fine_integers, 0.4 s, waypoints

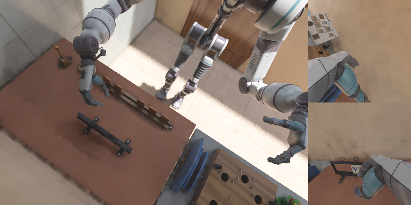R 706 -306 179, 6 65 -76, 100 -7 2, 35, tips 21 30 153, 29 86 155, 5 85 154. L 583 365 433, 58 -81 -7, -79 -59 16, 119, tips 21 13 152, 30 -130 154, 6 -130 154. Base. Camera 911 -36 977, -38 -5 -92, -48 86 15
70646,-30579,17912,-18789,-17619,-7226,3466,2110,3028,15284,2949,8554,15459,536,8514,15448,58258,36530,43299,17413,-7172,14977,11900,2135,1350,15194,2994,-12956,15361,580,-13006,15449,0,0,0

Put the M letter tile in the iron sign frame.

65904,-16180,16902,-18712,-17483,-7132,3512,2105,3038,15284,2947,8572,15463,538,8531,15455,58236,36516,43312,17418,-7176,14976,11900,2134,1349,15194,2994,-12955,15362,580,-13005,15449,-1,3,-3
